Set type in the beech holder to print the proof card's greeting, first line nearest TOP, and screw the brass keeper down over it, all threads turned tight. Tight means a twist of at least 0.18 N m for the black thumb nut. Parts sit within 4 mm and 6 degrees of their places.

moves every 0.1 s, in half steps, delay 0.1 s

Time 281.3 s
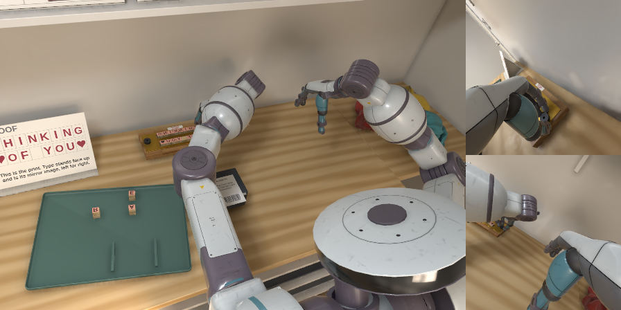C547 R594696487500600500461500592119t521486652i530630654m506630655e698705440 L514747517498600500600502505019t522462653i534423654m509423654e502692411

L497498499500568500500i499502500m500504499
L497498499499594498500t500496499m500504499e381492445
L496500497499612498500t500495499m500504499
L496500497501618497500t500494499i500501500m500504499e378498429
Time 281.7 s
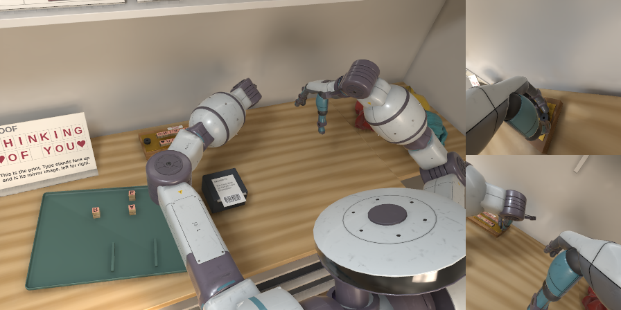C547 R594696487499600500461500592119t521486652i530630654m506630655e698705440 L514746517497600500589502454016t522461652i533424654m509425654e486691404

L496500497500612496500i500502500m500504499
L496500497500602496500t499494499e416498439
L497502499502594495500t498494498i500504499m500505498e435498450
L497500499503586496500
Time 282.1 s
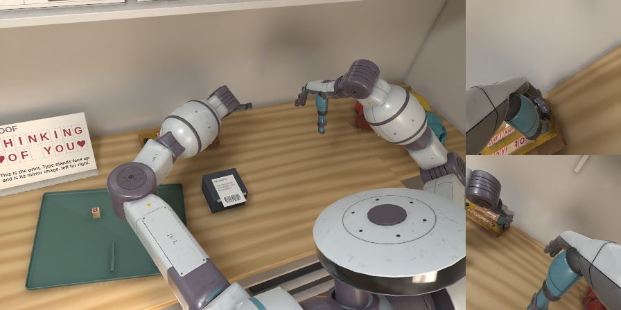C547 R594696487500600500461500592119t521486652i530630654m506630655e698705440 L514746516498600500531501405014t523459653i533424654m509425654e466691391

L496500500500578496500t498494498
L496502502500574496500
L496502502500572496500t498498500i500502500m500504499
L496502502501570497500e511524508
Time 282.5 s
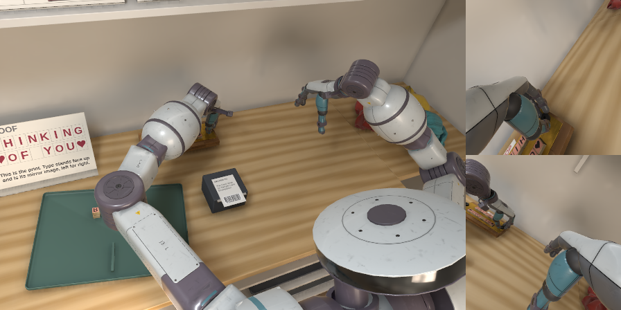C547 R594696487500600500461500592119t521486652i530630654m506630655e698705440 L514746516499600501475501403013t522459652i534425654m509425654e460694386

L496502502499570498500
L498502501499572498500t499497499
L498504501499576498500t499496499i499503499m500504499
L496504502497578499500
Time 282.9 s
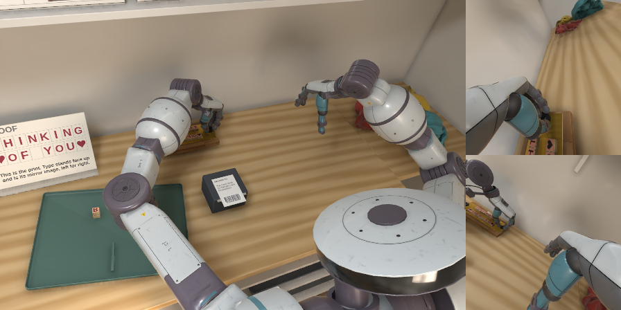C547 R594696487500600500461500592119t521486652i530630654m506630655e698705440 L513746516501600502431502428013t521459653i534425654m509426655e464699389

L496504502497574499500t500499500i500501500m500502500
L498504501498564501500t500501500i501500500m500500499
L500504500498530501500i500499500m500499500
L500504500496484502500t499501500m500499500
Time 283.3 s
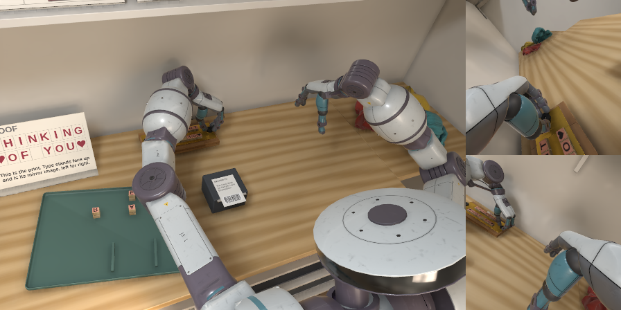C547 R594696487500600500461500592119t521486652i530630654m506630655e698705440 L513746517502600502405503468014t522460653i534424655m509426654e480699400

L496504497496448502500t499501500i500498500m500498500
L498502496500430500500t499502500i500498500m500497500
L499502498502424499500t500506500i500494500m500493500e417500441
L502502499501424497500i499493500m500492499
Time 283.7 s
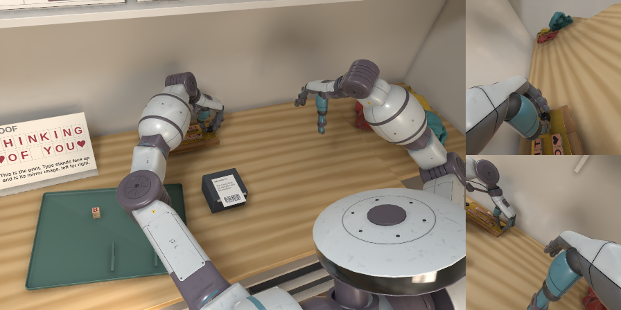C547 R594696487500600500461500592119t521486652i530630654m506630655e698705440 L513746516500600501423501437019t521462653i534422654m509423655e472701394

L502500499501426497500i499494500m500494500
L504502498502426499500i500498500m500499500
L502500499502428499500i500501500
L503500501502428499500
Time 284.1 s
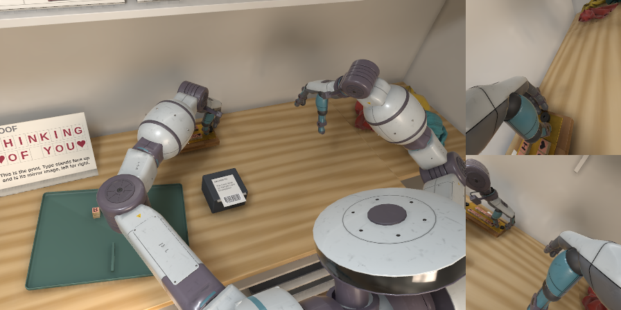C547 R594696487500600500461500592119t521486652i530630654m506630655e698705440 L513747516500600500465501406030t521466653i534416654m509416654e461698386

L503500501502426499500
L503500501501424502500t500500501
L503500501501416502500
L504500503501408502500
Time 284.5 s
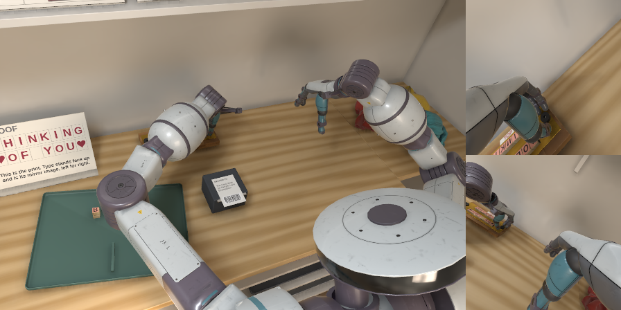C547 R594696487500600500461500592119t521486652i530630654m506630655e698705440 L513746516501600501517501402029t521466653i534417654m509417654e461694387

L504500503501396502500e572488556
L504502504499388503500
L504500504500384504500e617492574
L502500504498382505500
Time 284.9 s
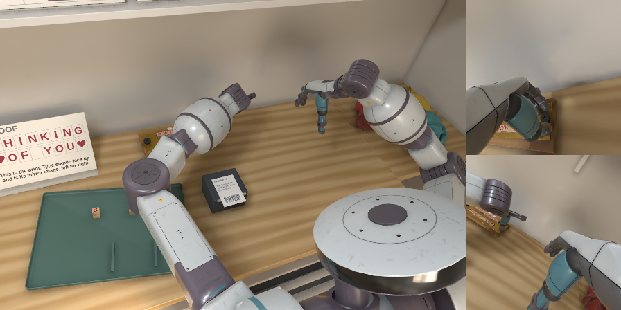C547 R594696487500600500461500592119t521486652i530630654m506630655e698705440 L514747516501600501579500439029t521466654i533417654m509417654e474692396

L502498504498398505500
L503500501497422504500t500498500e611500548
L502502499497452504500t500495500i500504500m500504500
L499500498499476503500t500494500m500505500
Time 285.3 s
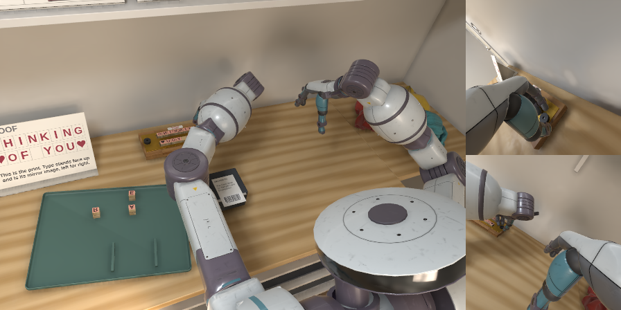C547 R594696487500600500461500592119t521486652i530630654m506630655e698705440 L514747517500600500600500500027t521465654i533417654m509417654e497693409

L500500500t500494500i500505500m500505500
Lt500499500i500505500m500505500
L500500500t500497499i500500499m500501500
Lt501493498i500500499m500501499
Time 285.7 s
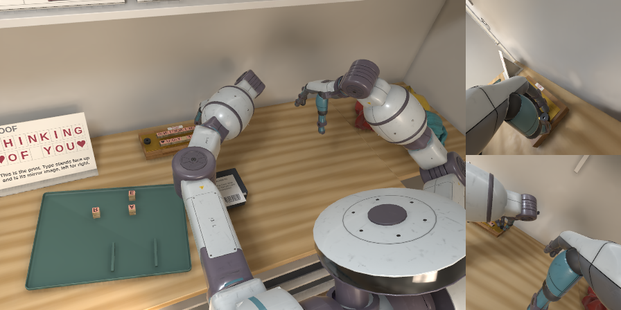C547 R594696487500600500461500592119t521486652i530630654m506630655e698705440 L514746517499600500600501506019t521462654i534423654m509423655e502693410

Lt501489497i500501499m500502498
L500500500500516500500i499503500m500503498
L498498501500540500500m500504499
L496498500500570500500e405492462
L496500497500598500500i500503499
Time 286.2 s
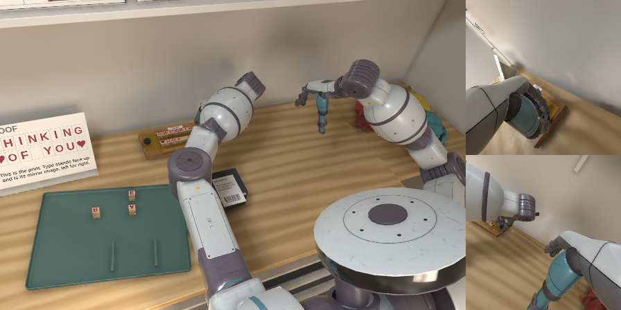C547 R594696487499600500461500592119t521486652i530630654m506630655e698705440 L514747517498600500600502493016t521459653i533423654m509423654e497693409

L496500497502614499500t501491498e368494431
L495500498501618497500
L495500498500610496500e399506432
L495500498501602497500e420498442
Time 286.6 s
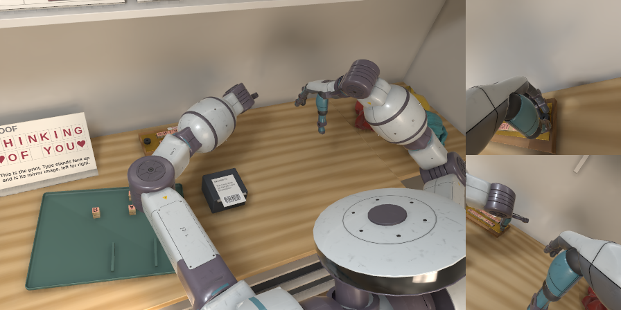C547 R594696487499600500461500592119t521486652i530630654m506630655e698705440 L514746516498600500568502427015t523460653i533424654m509424654e474692396

L496500500501594497500t497495498i500501500m500501499
L496500500500584496500e457508463
L495502503502578495500
L495500503502574495500
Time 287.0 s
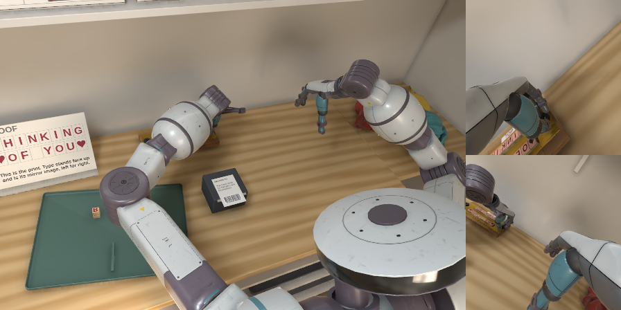C547 R594696487500600500461500592119t521486652i530630654m506630655e698705440 L514746516498600500507500400015t522459653i534424654m509423654e462692387

L496502502501572497500
L496502502499572498500t498496499m500501500
L497502504499572498500e528526520
L497502504499574498500
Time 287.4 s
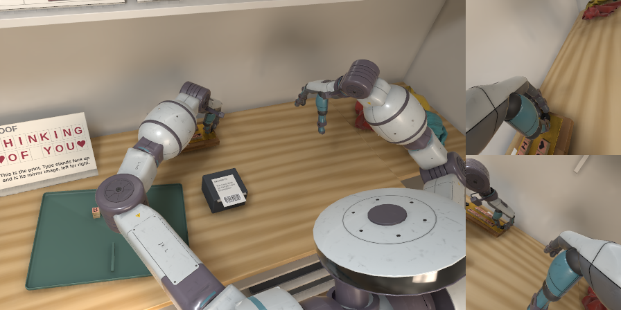C547 R594696487500600500461500592119t521486652i530630654m506630655e698705440 L513746516500600501457501410014t522458653i534424654m509424654e461697386

L497502504499576498500
L497502504499578498500
L499502503499572498500t500499500i500501500
L499502503498564501500t500501500i500500499m500499500
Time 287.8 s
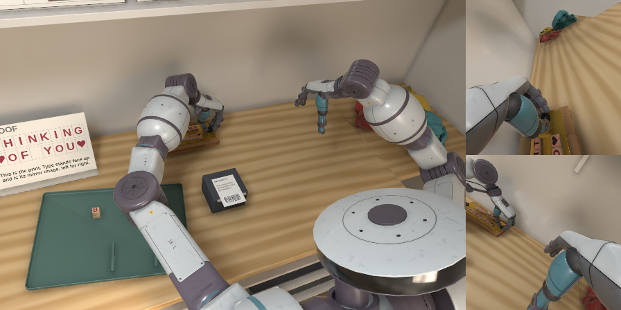C547 R594696487500600500461500592119t521486652i530630654m506630655e698705440 L513746516501600501417502445014t521458652i534423654m509424654e472701395

L501502502498528501500i500499500
L503502501498480501500t500501500m500499500
L496504497498444501500t500501500i500498501m500498500
L498502496500430500500t500502500i500498500m500497500e413512441
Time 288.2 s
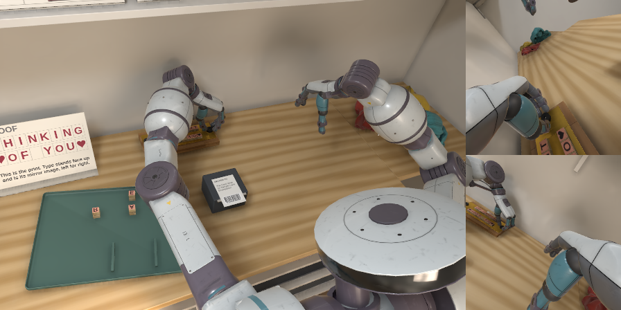C547 R595696487500600500461500592119t521486652i530630654m506630655e698705440 L513746517501600500408502462017t521460653i534422654m509423654e480700400

L501500497502424499500t500504500i500496500m500496500
L504500498502424499500i500496500
L504500500502426499500t500502500e450480462
L503500501504428498500t500502500i499500500
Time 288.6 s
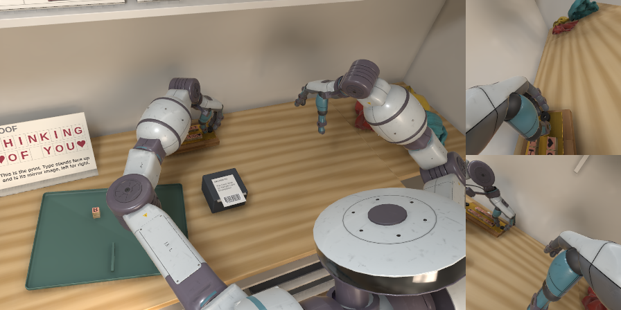C547 R594696487500600500461500592119t521486652i530630654m506630655e698705440 L513747516500600500439500421024t521463653i534418654m509419654e465700389

L502500499504430498500i500501500e479486484
L502500499502428499500i500501500m500499500
L504500500500428500500t501502500
L504500503501424502500
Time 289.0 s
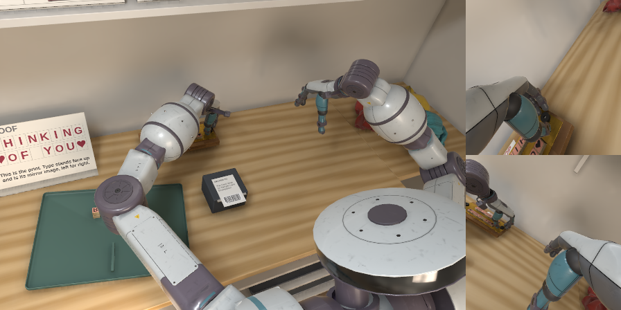C547 R594696487500600500461500592119t521486652i530630654m506630655e698705440 L513747516501600501485501401026t521465653i534418655m509418654e460697385

L504500503501416502500e532482529
L504500503501406502500
L504500503499396503500t500500501e571484554
L504500503500388504500
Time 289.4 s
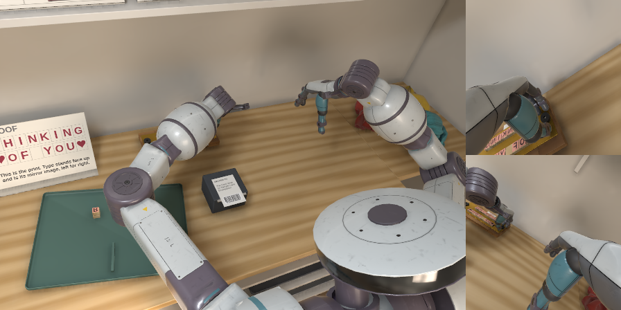C547 R594696487500600500461500592119t521486652i530630654m506630655e698705440 L514747516501600501543501410028t522466653i534418655m509418654e466694391

L504500504500384504500e616494572
L504500504498384505500
L504498503497400504500
L503500501497424504500t500498500i500501500m500500501
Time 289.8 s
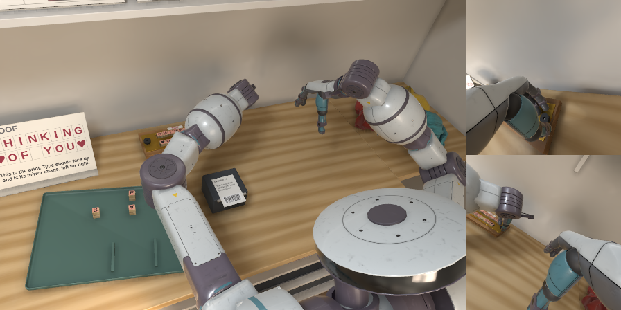C547 R594696487500600500461500592119t521486652i530630654m506630655e698705440 L514747517500600501595500469028t521466654i534418655m509418654e487693404

L499500498497454504500t500494500i500505500m500503501
L501500497497478504500m500504500
Lt500495500i500505500m500506500e516492505
L500500500t500498499i500501500m500501500
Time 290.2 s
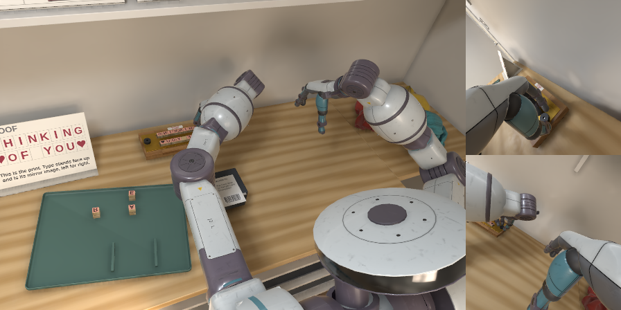C547 R594696487500600500461500592119t521486652i530630654m506630655e698705440 L514747517499600500600501506021t521462654i534422655m509420655e502694410

Lt500495498i499501499m500501499
Lt501491497i499502499m500502498
L500500500500502500500t501490498i499503499
L498498501500520500500m500503499
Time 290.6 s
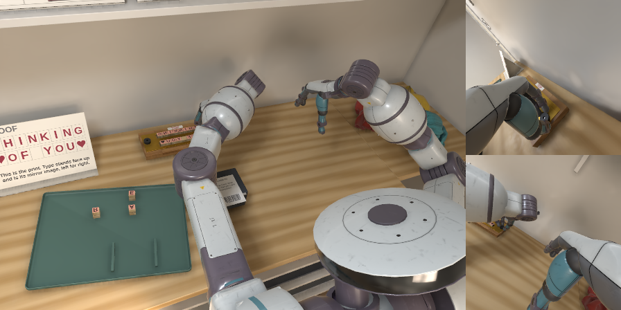C547 R594696487500600500461500592119t521486652i530630654m506630655e698705440 L514747517498600499600502506018t522461653i533423654m509422654e503693411

L497498499500544500500i500504499
L496500497500574500500t500493498e399496458
L496500497502598499500t499494498i500502500m500501500
L495500498501614497500t499495498e371498432
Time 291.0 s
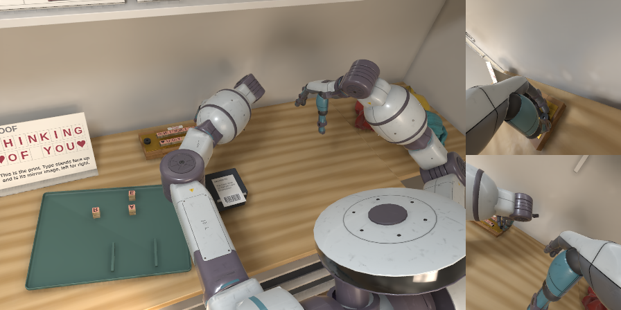C547 R594696487499600500461500592119t521486652i530630654m506630655e698705440 L514746517498600500597502477015t523460653i534425654m509423653e492693406

L494502496499618498500i500499500
L495500498501612497500e400506433
L495502498500604496500t498495499e419496440
L495502498500596496500i500501500
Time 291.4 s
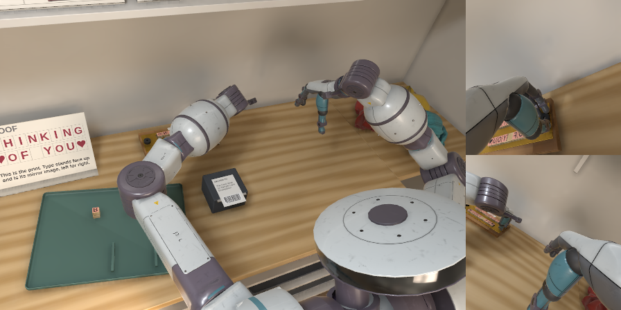C547 R594696487499600500461500592119t521486652i530630654m506630655e698705440 L514746516497600500551502414015t523459653i534424654m509424654e469693393

L494500501502584495500t498496499e458508465
L495502503502576495500i499502500
L495502503501574497500
L496502502501572497500m500501500
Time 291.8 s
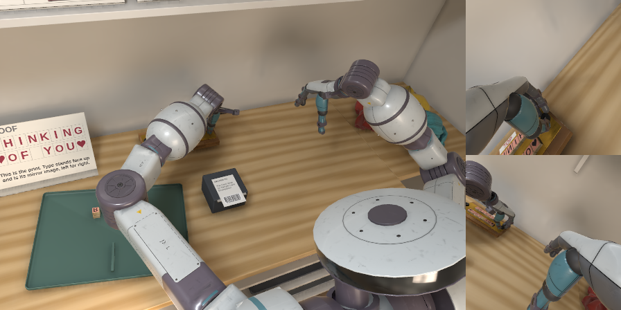C547 R594696487500600500461500592119t521486652i530630654m506630655e698705440 L514746516499600501491501400014t522458653i534424654m509424654e460694386

L496502502501572497500i500502499
L496504502499572498500
L497502504499574498500e546520535
L497502504499576498500
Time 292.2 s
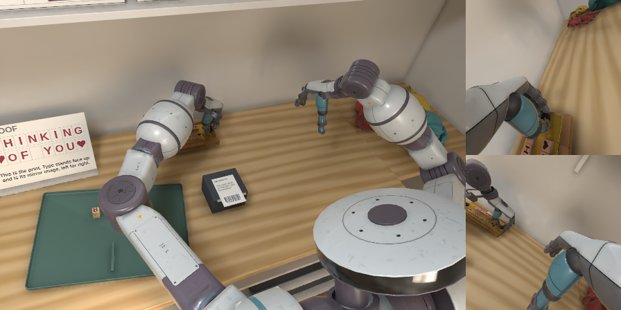C547 R594696487500600500461500592119t521486652i530630654m506630655e698705440 L513746516500600502443501418014t522458652i533424654m509424654e463699388

L497502504497576499500
L499504503497572499500t500499500i500501500
L499502503498560501500t500501500i500499500m500499500
L501502502498518501500
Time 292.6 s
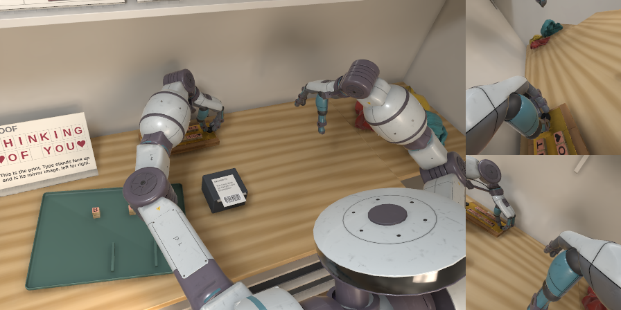C547 R594696487500600500461500592119t521486652i530630654m506630655e698705440 L513746516502600501409502458013t522457652i534424654m509424654e478700398

L500502500498472501500t500502500i500499500m500498500e460502477
L496504497498440501500i500499500
L501502497502428499500t500503500i500497500m500497500
L504502498502424499500t500504500i500496500m500497500e421496443
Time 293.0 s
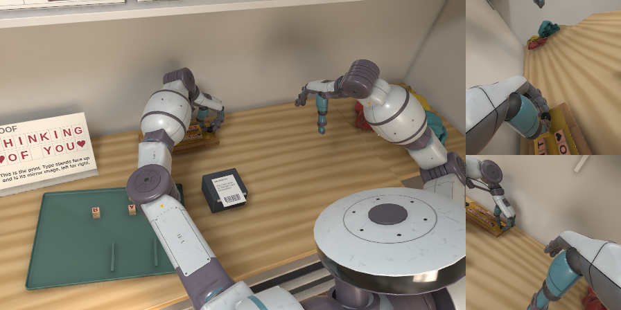C547 R594696487500600500461500592119t521486652i530630654m506630655e698705440 L513746516501600500414500449017t522459652i534422654m509422654e475700396

L503500501502424499500i500495500
L502498499504426498500
L504498498504430498500t500502500i499500500m500499500
L504498498502430499500i500501500e484486486
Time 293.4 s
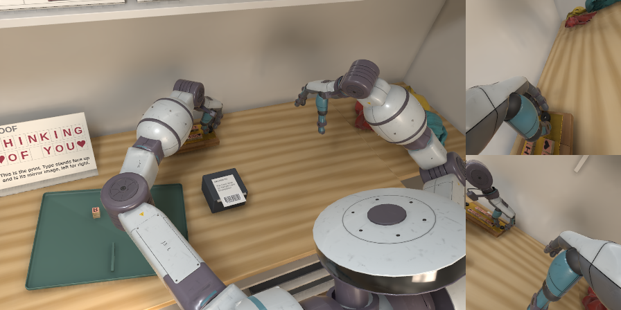C547 R594696487499600500461500592119t521486652i530630654m506630655e698705440 L513747516500600500452500412025t522463652i534417654m509419654e462697387

L503500501502428499500t500502500m500499500
L504500503503426501500t500502501
L503500501501424502500e518476518
L505500502501416502500t500502501
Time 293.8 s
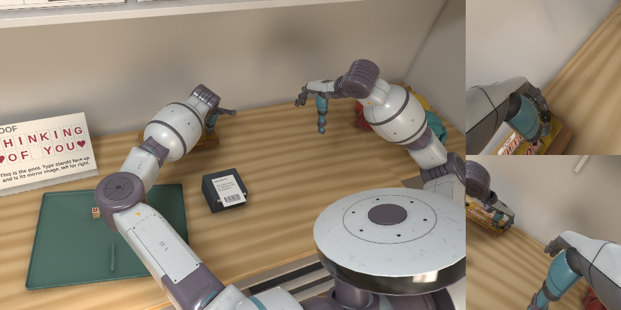C547 R594696487500600500461500592119t521486652i530630654m506630655e698705440 L513747516501600501501501400026t522465653i534418654m509418654e461694386

L504500503501408502500e553482543
L504500504501398502500
L502500504499388503500e598488567
L504502503497384504500
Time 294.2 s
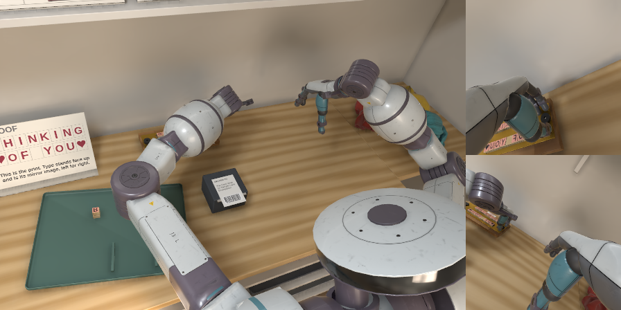C547 R594696487500600500461500592119t521486652i530630654m506630655e698705440 L513746516501600501561501421028t521467653i534418654m509418654e470691394

L504500504498386505500
L505500502498404505500e629502561
L504500500497426504500t500498500
L500496500497456504500t500494500i500503501m500504501
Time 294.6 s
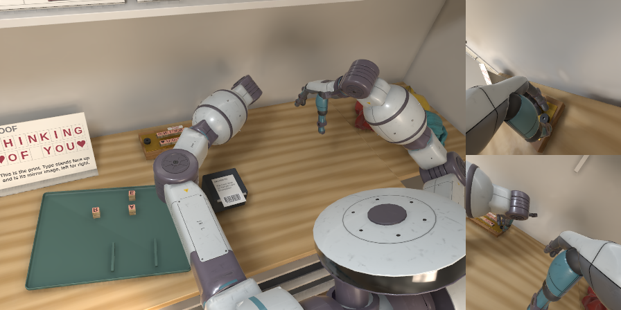C547 R594696487500600500461500592119t521486652i530630654m506630655e698705440 L514747517500600501599500486028t522467653i534418654m509418654e493692407

L501500497499480503500
Lt500495500i500505500m500504500
L500500500t500499499i500502499m500501499
Lt500496499i499502499m500501499
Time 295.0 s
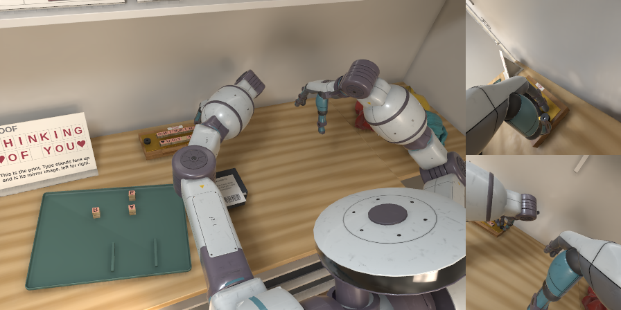C547 R594696487500600500461500592119t521486652i530630654m506630655e698705440 L514747517499600500600501506020t522462654i534421655m509422655e502692410

Lt500492498i499502499m500502499
Lt501490497i499503499m500503499
L500500500500502500500i500503499m500503499
L498500501500522500500t500496499i500501500m500502500
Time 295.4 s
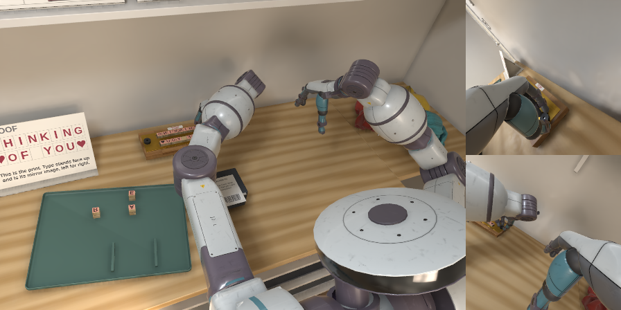C547 R594696487500600500461500592119t521486652i530630654m506630655e698705440 L514746517498600500600502506016t522460653i533424654m509423654e502692411

L497500499500546500500i500501500
L495500498500576500500e396490458
L496500497499602498500t500496499
L496502497499614498500i500501500e372494432
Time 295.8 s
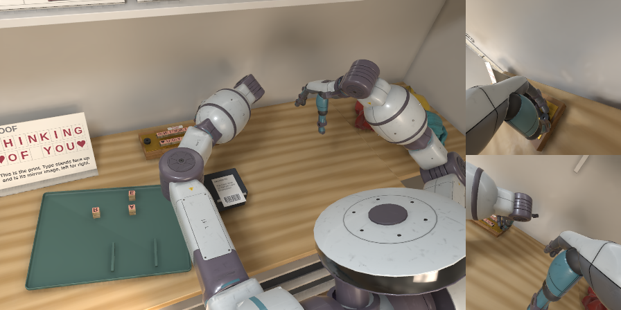C547 R594696487499600500461500592119t521486652i530630654m506630655e698705440 L514746517498600500597502476015t522460653i533425654m509424654e491691406

L496502496501616497500t499495499
L496502496501610497500e398506430
L495504498500602496500e422498442
L496502500500592496500m500502499
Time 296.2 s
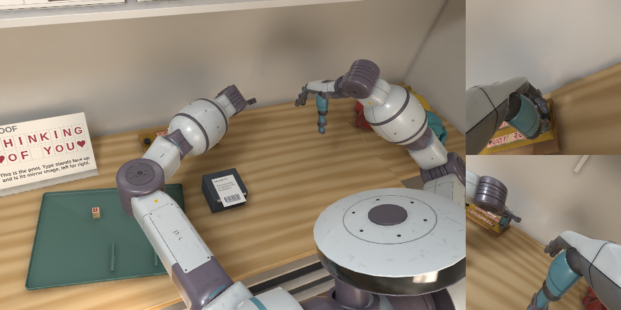C547 R594696487499600500461500592119t521486652i530630654m506630655e698705440 L514746516498600501550502413013t523458653i533425654m509424654e468690393

L496502500500582496500i500501500e461512466
L496504500501576497500
L496504500501574497500
L496504502500574496500
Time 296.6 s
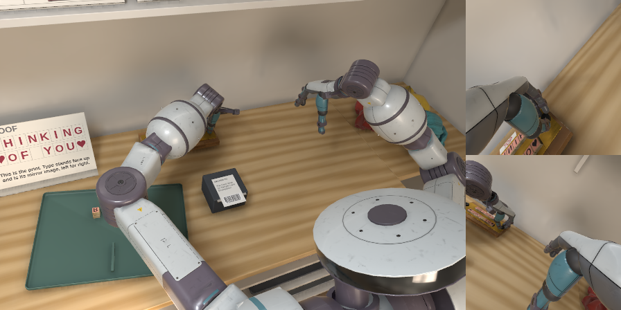C547 R594696487500600500461500592119t521486652i530630654m506630655e698705440 L514746516499600501492501400013t523458653i533425654m509424654e460691386

L496504502500572496500
L496504502499572498500e528528520
L496504502499574498500t498498499
L497504504499576498500
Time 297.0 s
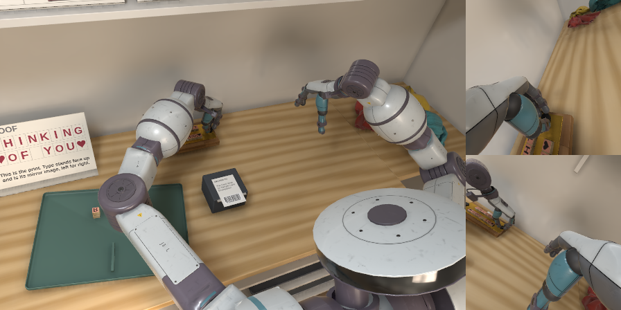C547 R594696487500600500461500592119t521486652i530630654m506630655e698705440 L513746516500600501443501418012t523457652i533425654m509424654e463698388

L497506504497576499500t498499500
L499506503498572501500t500500501i500501500m499500500
L500506500498562501500i500501500m500499501
L500504500498540501500t501501500i500500499m500498501
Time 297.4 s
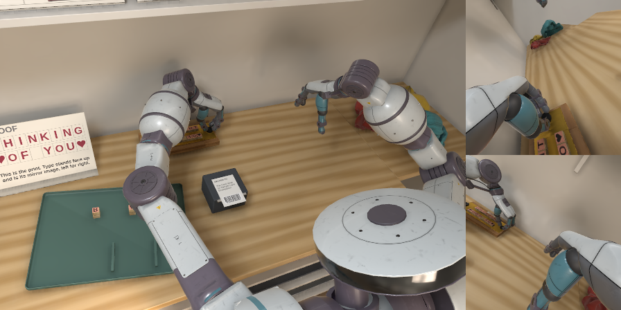C547 R594696487500600500461500592119t521486652i530630654m506630655e698705440 L513746517502600501409502458011t522457652i534424654m509426653e478699398

Lt500502500i500499500m501497500
L500504500t500503500i500498500
Lt500504500i500497500m500496500
Lt500506500i500495500m500496500
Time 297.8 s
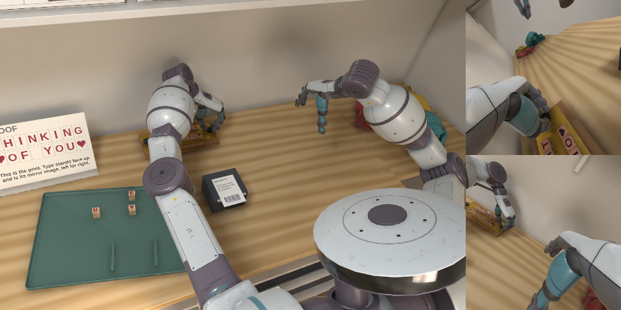C547 R594696487500600500461500592119t521486652i530630654m506630655e698705440 L513746517502600500403502474015t523458653i534423654m510423654e486697404

L500502500i500495500
hold
Lt499502500i500499500m500499500
L500498500t499502500
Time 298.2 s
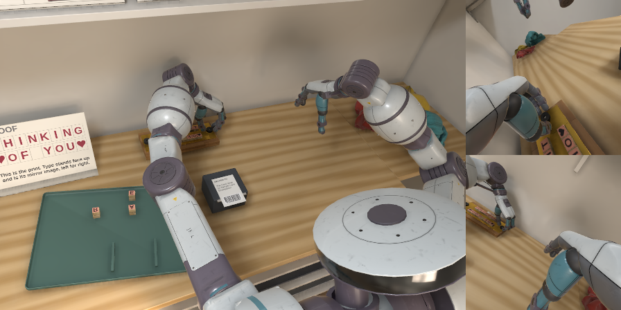C547 R594696487500600500461500592119t521486652i530630654m506630655e698705440 L513747517502600500403501474025t523464653i534418654m509419654e487697404

L500496500t499502501m500499501
L500494500t499502501
L500492500
L500484500
